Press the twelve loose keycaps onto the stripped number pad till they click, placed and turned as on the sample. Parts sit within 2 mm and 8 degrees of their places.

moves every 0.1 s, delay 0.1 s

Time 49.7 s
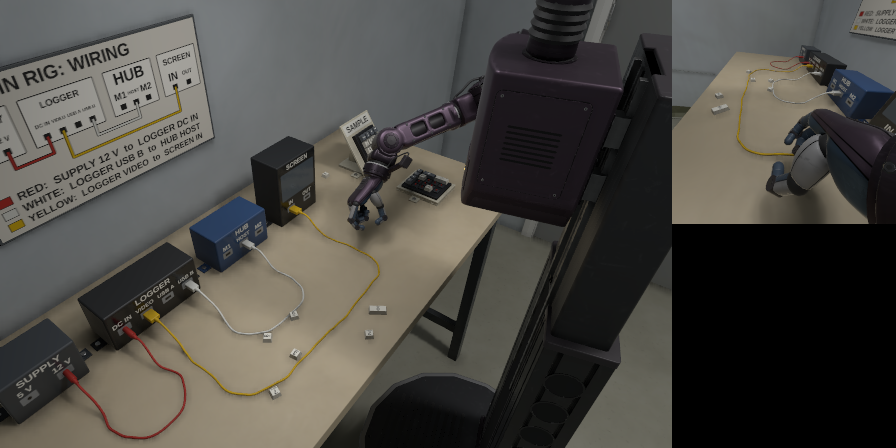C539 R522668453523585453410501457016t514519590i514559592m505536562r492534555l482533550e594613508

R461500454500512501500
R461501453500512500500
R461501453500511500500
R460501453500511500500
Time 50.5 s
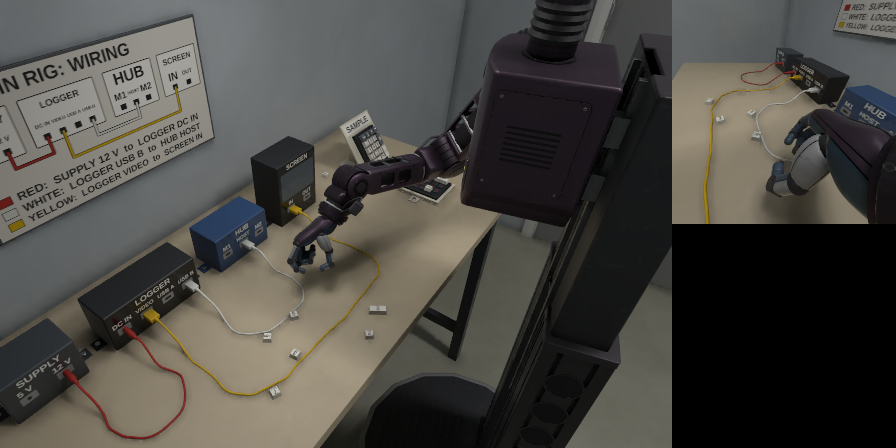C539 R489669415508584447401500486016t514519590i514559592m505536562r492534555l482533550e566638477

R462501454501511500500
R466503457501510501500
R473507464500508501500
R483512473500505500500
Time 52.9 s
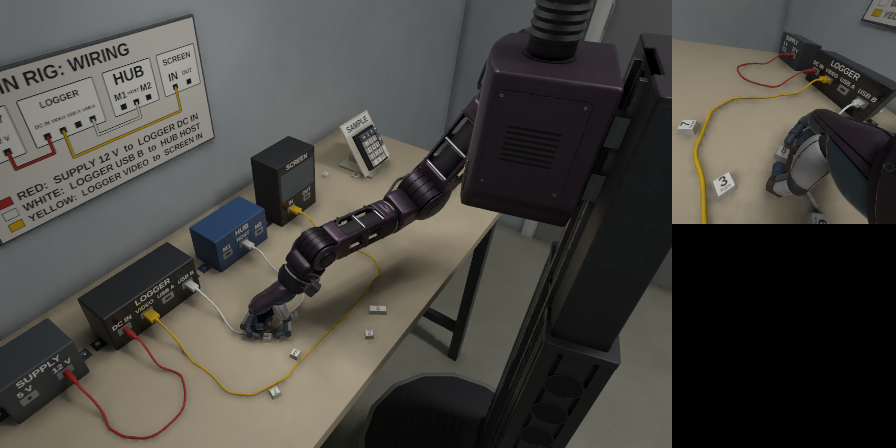C539 R472682388501592460400500497016t514519590i514559592m505536562r492534555l482533550e549639448

hold
hold
R500500499t500504500i500495500
hold
Ri501495500
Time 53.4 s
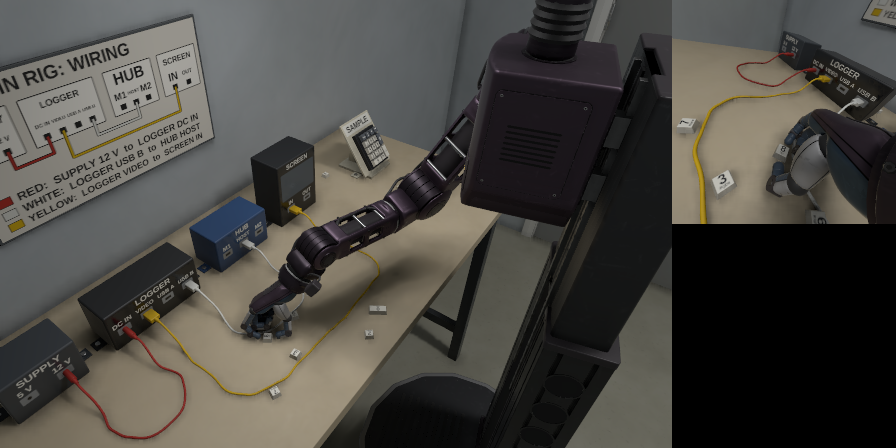C539 R473682389501592460400500497015t514520591i514558592m505536562r492534555l482533550e549639448

Rt501502500i501495500
Rt501502500i501495500
Rt500502500i500495500
Rt500503500i500495500
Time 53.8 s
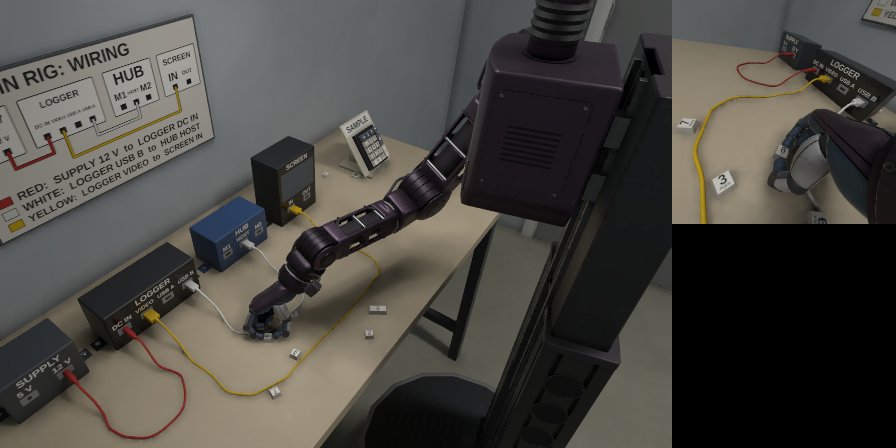C539 R473682389501592460400500497008t515524591i515552592m505536562r492534555l482533550e549639448

hold
Rt500500499i501498498
Rm500500499r500500499l501500499
Ri500499498
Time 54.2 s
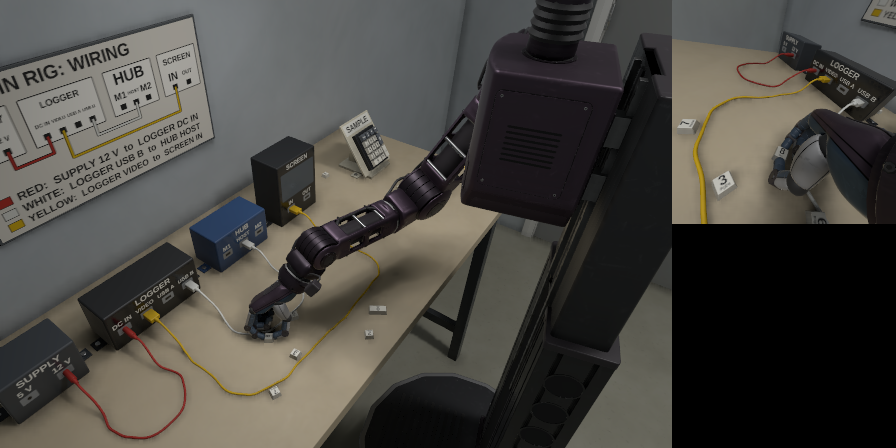C539 R473682389501592460400500497007t515524591i515550592m505536562r492534555l482533550e549639448

hold
hold
R500486500
R502473503
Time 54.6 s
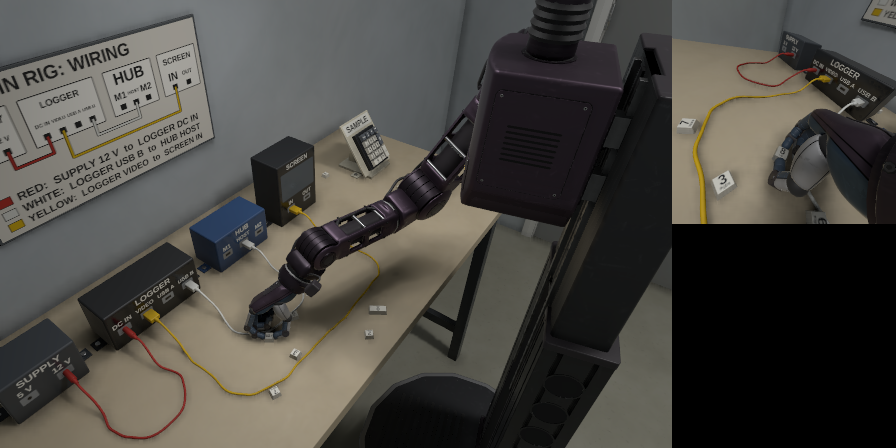C539 R473682389501592460400500497007t515524590i515550591m505536561r492534554l482533549e549639448

R510466514500502500500
R520471528500504500500i500499500m500500499r500500499
R529481541500506500500
R533491547500507500500
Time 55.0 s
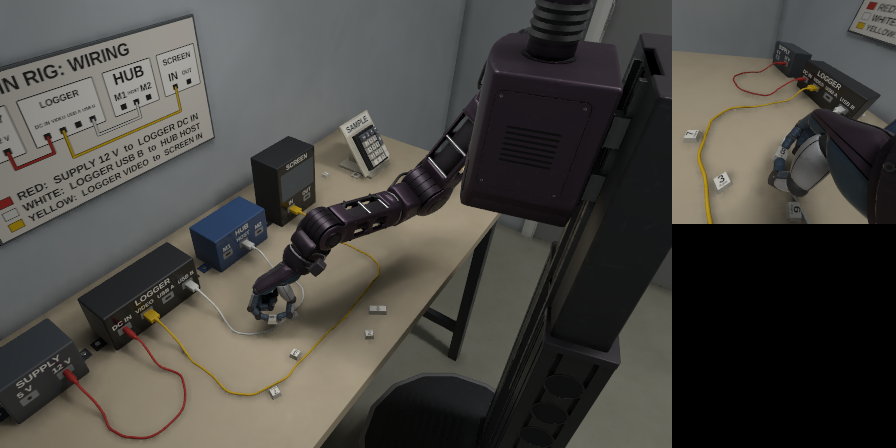C539 R477670396500592460400500500007t515524590i515550592m505536560r492534554l482533549e556641457

R535499549500507500500t500501500e540504539
R535500549500508500500e542500539
R535501550500508499500
R535500550500507499500
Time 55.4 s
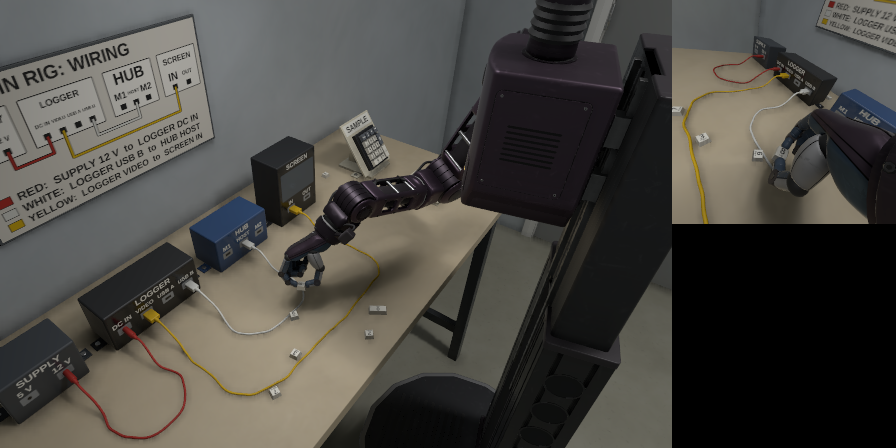C539 R489669412496591460400499509006t515524590i515550592m505536560r492534554l482533549e568642468

R535501549500507500500
R535501549500507500500
R534500549500508500500
R534500550500508500500
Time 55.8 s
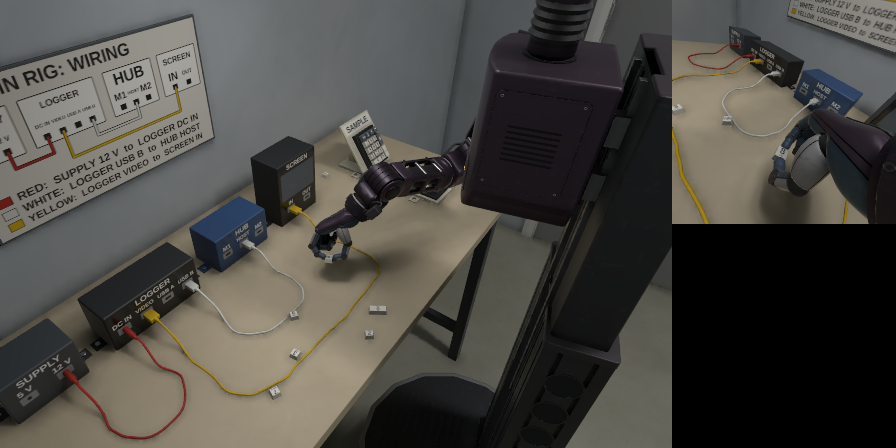C539 R504669434491591460402500520006t515524591i515550592m505536560r492534554l482533549e590636485

R534500549501507500500e543468534
R535500549501507499500
R534500548500507499500
R534500549500508500500
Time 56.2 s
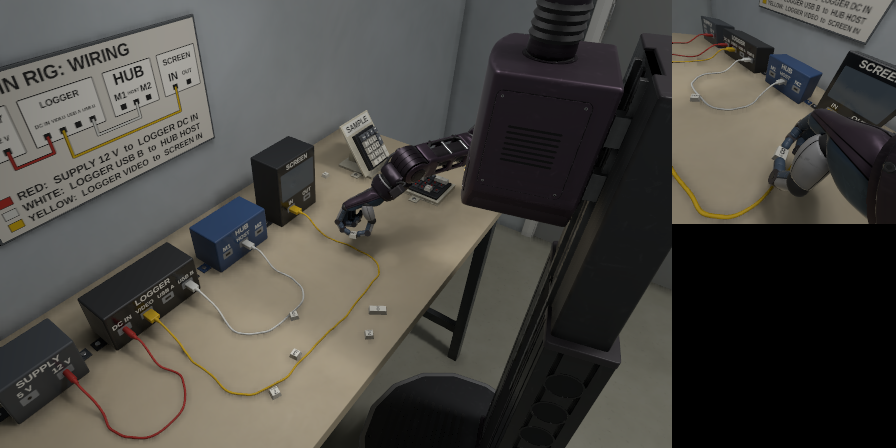C539 R517669454488592462405500530006t515525591i515550592m505536560r492534554l482533549e606622497

R534500549500508500500
R535500549500508500500
R534500549500507500500
R532500546501507500500
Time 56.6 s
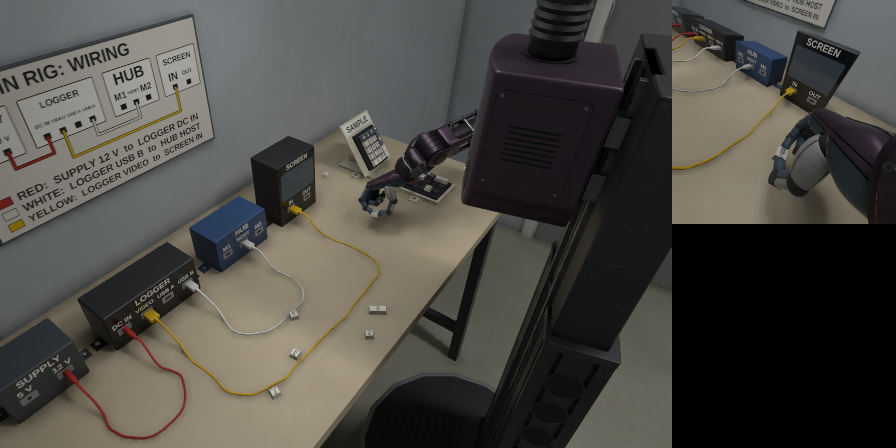C539 R529669471484591462408500539006t515525591i515550592m505536560r492534554l482533549e617608503

R529500543501506500500
R528500539500506499500
R525500536500506499500
R523500532500505499500
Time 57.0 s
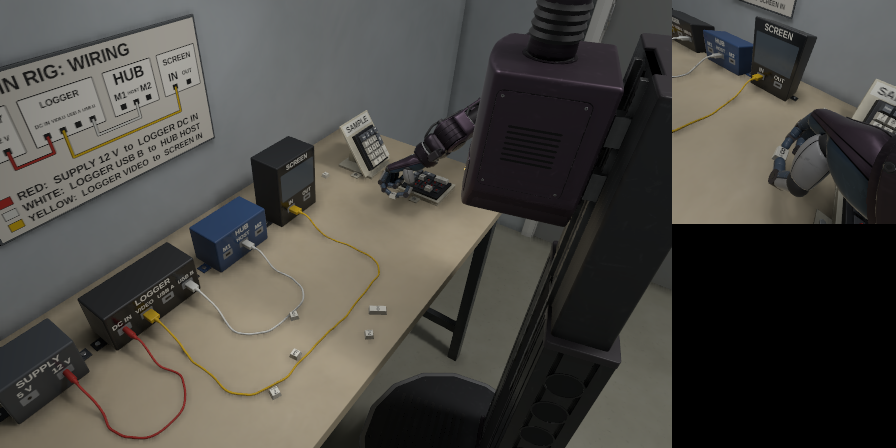C539 R542668490481591464412500547006t515525591i515550592m505536560r492534554l482533549e625589507

R518500525501504500500
R513500518501503500500
R508500512e507498495
R506501510500502499500e508501494
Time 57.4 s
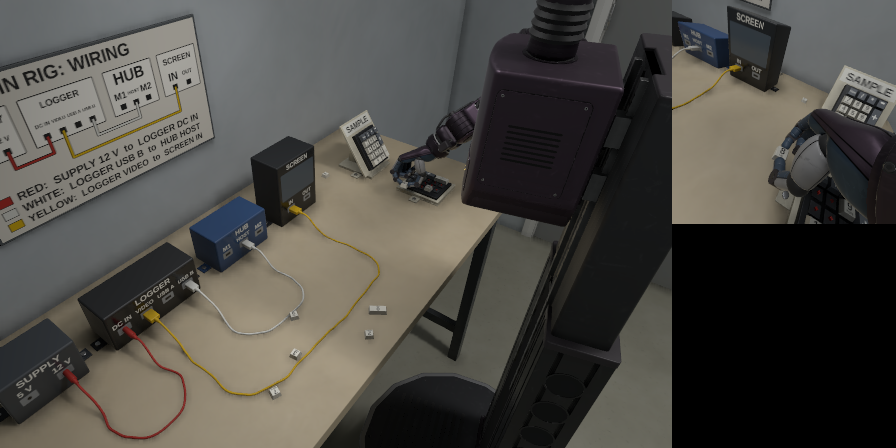C539 R549668499479591465414500552006t515525591i515550592m505536560r492534554l482533549e629585506

R506501509500502499500e510506491
R507500510500502500500e511506490
R508499511e513506488
R508499512501502500500e511505489
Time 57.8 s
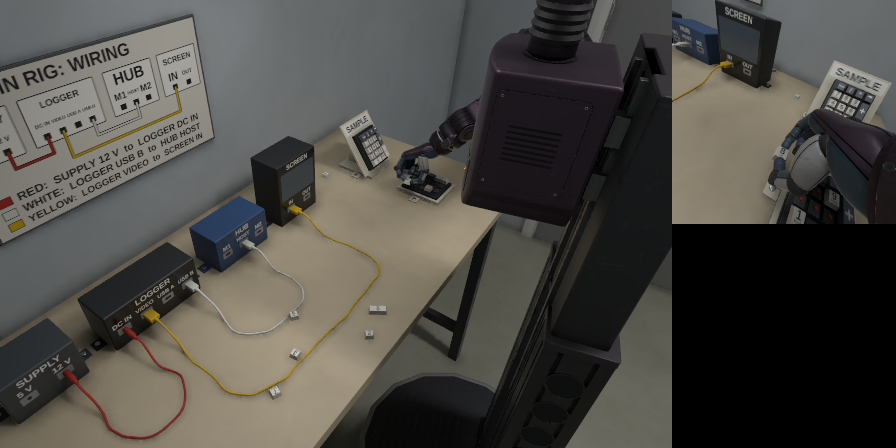C539 R551668504478591466416500554006t515525591i515550592m505536560r492534554l482533549e633587502

R510500515501503500500e510506489
R512501517500503500500e510505489
R514503519500503500500e507504492
R513505519500503500500e504503495
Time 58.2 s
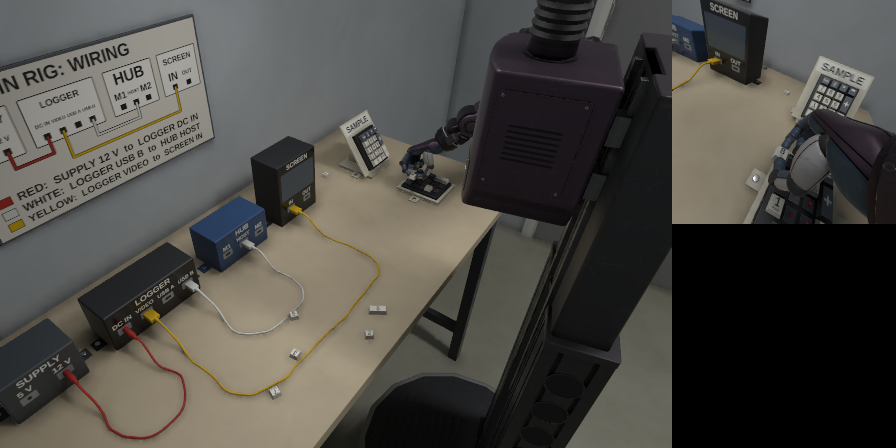C539 R555669509477591467417500556006t515525591i515550592m505536560r492534554l482533549e636589498

R510511516e502511494
R505514509e502518491
R501511503e501515493
Re500508496
